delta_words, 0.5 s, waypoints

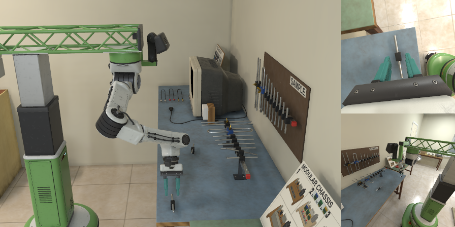R -10 908 1399, 2 89 -45, -100 0 -5, 38. Base. Camera 978, -1 36 93, 100 2 0

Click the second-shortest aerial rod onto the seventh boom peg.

R right 2 down 37 near 10 tipaway 0 B500500500
